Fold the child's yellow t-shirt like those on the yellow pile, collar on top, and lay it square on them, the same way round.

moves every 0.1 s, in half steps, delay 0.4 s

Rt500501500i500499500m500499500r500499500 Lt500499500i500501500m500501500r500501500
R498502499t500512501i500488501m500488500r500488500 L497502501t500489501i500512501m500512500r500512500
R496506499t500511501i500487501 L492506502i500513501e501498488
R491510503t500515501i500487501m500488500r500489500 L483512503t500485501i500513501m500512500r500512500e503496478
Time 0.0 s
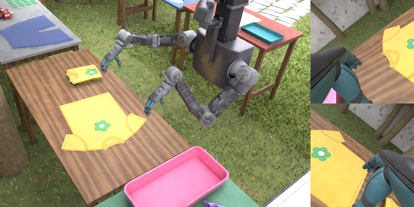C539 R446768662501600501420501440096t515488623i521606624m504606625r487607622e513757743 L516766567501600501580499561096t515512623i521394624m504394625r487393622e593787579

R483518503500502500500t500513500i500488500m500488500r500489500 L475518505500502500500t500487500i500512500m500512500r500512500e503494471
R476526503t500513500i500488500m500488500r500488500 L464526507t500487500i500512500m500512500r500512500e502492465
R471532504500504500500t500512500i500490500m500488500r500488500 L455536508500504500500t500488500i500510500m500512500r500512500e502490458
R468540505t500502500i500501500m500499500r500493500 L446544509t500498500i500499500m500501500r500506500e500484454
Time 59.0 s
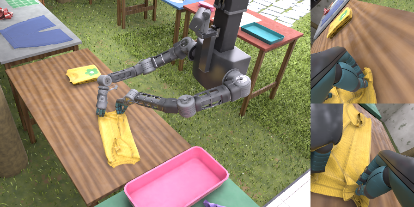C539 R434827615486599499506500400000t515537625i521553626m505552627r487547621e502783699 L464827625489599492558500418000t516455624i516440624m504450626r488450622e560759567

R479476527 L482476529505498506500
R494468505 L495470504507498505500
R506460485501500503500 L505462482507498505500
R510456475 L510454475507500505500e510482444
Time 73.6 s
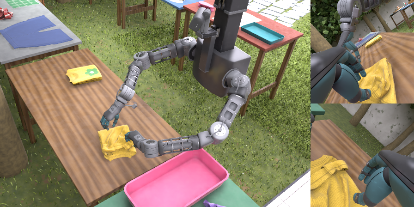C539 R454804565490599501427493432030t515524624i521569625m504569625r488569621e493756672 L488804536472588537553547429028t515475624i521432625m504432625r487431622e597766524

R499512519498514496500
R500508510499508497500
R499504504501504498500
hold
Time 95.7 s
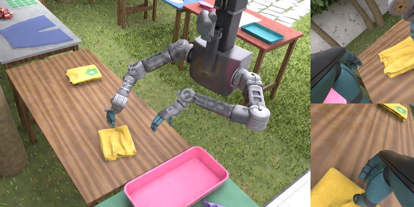C539 R453817583502597475457524587036t515522624i521573625m504572625r488573621e486767660 L526777544485599492588517545096t515510624i521396624m504395625r487395621e638731517

R500506500498506499500
hold
hold
R499502502
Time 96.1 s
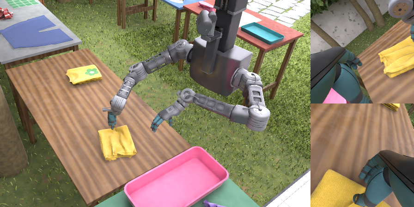C539 R453820583498596473469525592036t515522624i521573625m504572625r488573621e488769659 L526777544485599492588517545096t515510624i521396624m504395625r487395621e638731517

R499506502
R499512504
R499516504
R499516502
R500516500
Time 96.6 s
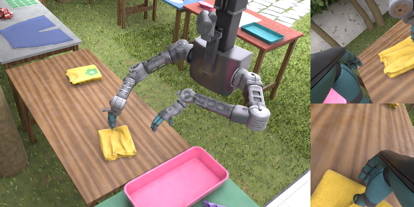C539 R453821583498596472471526592036t515522624i521573625m504572625r488573621e488770659 L526777544485599492588517545096t515510624i521396624m504395625r487395621e638731517

R500518500
R499518502
R500514500
R500510500
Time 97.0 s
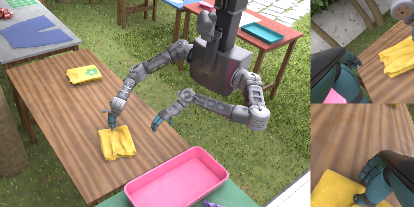C539 R453824583498596472471526592036t515522624i521573625m504572625r488573621e488771659 L526777544485599492588517545096t515510624i521396624m504395625r487395621e638731517

hold
hold
hold
R500502500503500502500m499501501
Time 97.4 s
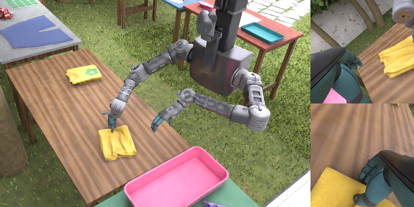C539 R453827583498596472471526592036t515522624i521573625m504572625r488573621e489772659 L526777544485599492588517545096t515510624i521396624m504395625r487395621e638731517

R501502498508500503500m499502501
R502504497511500502500
R502504497511500502500
R501506498509500504500
R500504500508500503500m500503501
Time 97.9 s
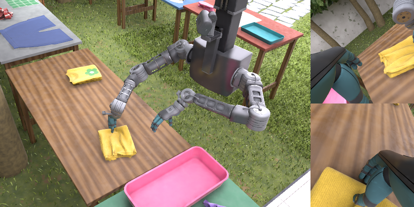C539 R453827583498596473471525592035t515522624i521573625m504571625r488573621e489772659 L526777544485599492588517545096t515510624i521396624m504395625r487395621e638731517

R502504501
R502504501502500501500m500504501
hold
hold
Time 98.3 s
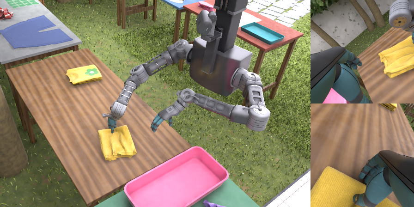C539 R453828583496598480470518594035t515522624i521573625m504571625r488573621e490771655 L526777544485599492588517545096t515510624i521396624m504395625r487395621e638731517

Rt500505500i500496500m500498501r500495500
Rm500497501
Rt500505500m500496501
R500504500t500505500i500496500m500495500r500495500
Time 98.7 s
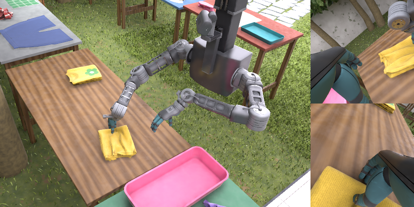C539 R453828583495598482470516594035t515522624i521573625m504571625r488573621e491771654 L526777544485599492588517545096t515510624i521396624m504395625r487395621e638731517

Rt500505500i500496500m500495500r500495500
Rt500505500i500496500m500495500
Rt500505499i500496500m500496500r500495500
Rt500505499i500496500m500496500r500495500
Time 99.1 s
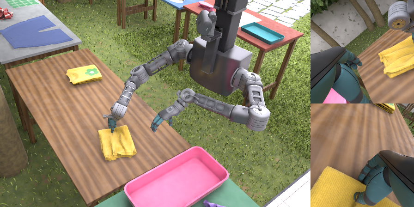C539 R453828583495598482470516594027t515526625i521569625m504567625r488568621e490771654 L526777544485599492588517545096t515510624i521396624m504395625r487395621e638731517

Rt500505499i500496500m500496500r500495500
Rt500504500i500496500m500496500r500495500
Ri500496500m500496500r500495500
Rt500504500i500496500m500495500r500495500
